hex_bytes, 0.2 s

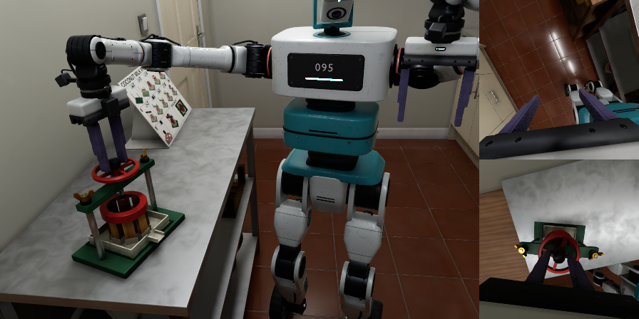R -325 409 813, 0 100 0, 50 0 87, 44. L 389 338 794, 0 100 -1, -91 0 41, 101. Base. Camera 641, -3 46 89, 100 7 0

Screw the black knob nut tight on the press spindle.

8008018017FF8022B9A86800800800800800800367800800800
